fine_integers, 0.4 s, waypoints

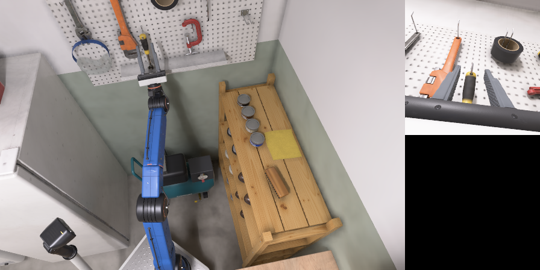R 912 406 1478, 36 40 84, 71 -71 3, 54. Camera 285 -388 2264, 41 34 -85, 57 -82 -5
91157,40626,147767,-6505,-3066,-22856,5366

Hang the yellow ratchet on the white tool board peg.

85855,35124,146767,-6476,-3255,-22852,5366
